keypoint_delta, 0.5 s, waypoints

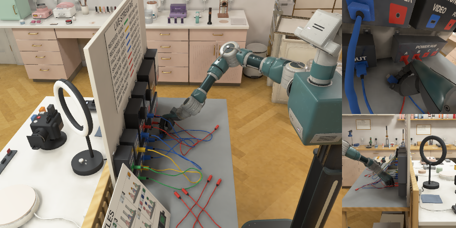R -65 958 1173, -29 92 -27, -70 -1 72, 8, tips 26 32 126, 20 61 127, 5 48 121, -9 33 67, -20 34 60. Base. Camera 972, -2 58 81, 100 3 0

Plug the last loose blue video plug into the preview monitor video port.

R499492499496501505507501494t497520494i500488496m500500501r500500500l501500500 B500500500
